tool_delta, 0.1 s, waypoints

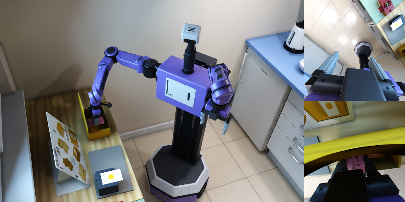R -325 1518 1410, -9 99 -4, -35 0 94, 53. L 296 1017 927, 0 100 0, -84 0 54, 94. Base. Camera 1629, 2 69 73, 100 -3 0

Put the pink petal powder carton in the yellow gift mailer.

R498501529500500500492 L499499500 B500500501
